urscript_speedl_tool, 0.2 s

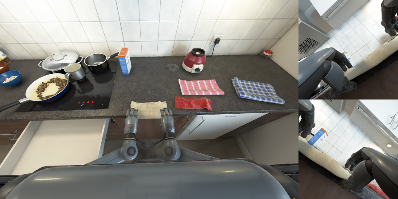R 87 586 293, -3 58 82, -1 -82 58, 36, tips 17 20 123, 26 71 125, 6 73 125, -15 72 121. L -89 588 292, -2 57 82, 1 82 -57, 41, tips 17 -15 124, 26 -72 125, 6 -73 125, -15 -72 121. Base. Head -2 55. Camera 1490, 0 82 57, 100 0 0

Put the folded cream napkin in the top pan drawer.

speedl(in_tool([0.001, 0.006, -0.014, 0.00, 0.00, 0.00]), a=5) # right
rq_move(181) # right
set_thumb([0.000, 0.005, 0.000]) # right
set_index([-0.001, -0.012, 0.000]) # right
set_middle([0.000, -0.015, 0.000]) # right
set_ring([0.001, -0.013, 0.000]) # right
speedl(in_tool([0.000, -0.007, -0.014, 0.00, 0.00, 0.00]), a=5) # left
rq_move(172) # left
set_thumb([0.000, 0.001, 0.000]) # left
set_index([-0.002, 0.018, 0.000]) # left
set_middle([0.000, 0.026, 0.000]) # left
set_ring([0.001, 0.013, 0.000]) # left
set_base([0.000, 0.000, 0.00])
set_head([0.00, 0.00])
